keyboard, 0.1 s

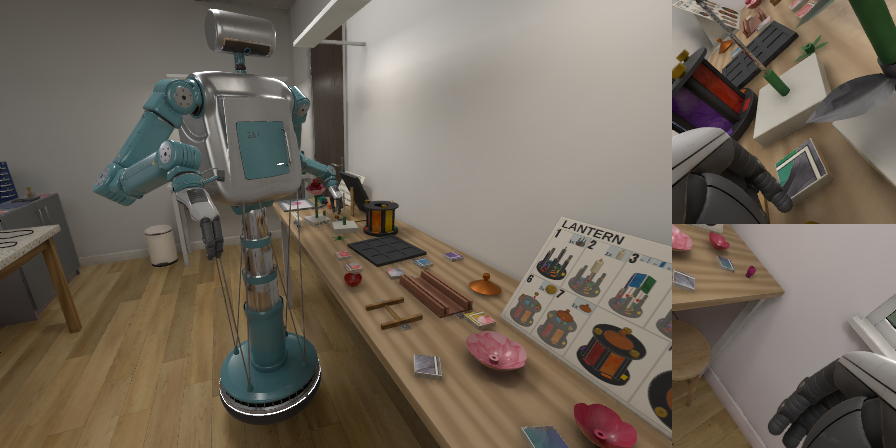R -282 257 632, 0 100 0, 58 0 -82, 30, tips 15 25 124, 21 69 125, 4 70 126. L -10 456 1633, 0 100 0, -52 0 85, 22, tips 15 -21 124, 15 -73 125, 6 -43 74. Base. Camera 499, -1 31 95, 100 3 0

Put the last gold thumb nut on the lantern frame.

L> f9
